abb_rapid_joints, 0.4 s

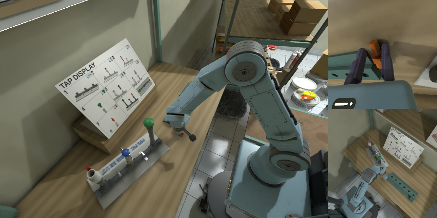R joints -1 35 9 118 -34 42 25, 484 25 26, -9 -17 -98, 13 98 -18, 30. Torso joints 509. Camera 337 430 723, 33 -56 -76, -88 -47 -4
MoveAbsJ [-0.6,34.6,8.8,118.1,-34.4,42.4,24.7], vmax, fine, tool0;
g_MoveTo 30.3;
Set_torso [509.3];

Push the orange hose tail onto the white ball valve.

MoveAbsJ [-0.4,35.8,8.0,118.8,-34.6,40.0,25.8], vmax, fine, tool0;
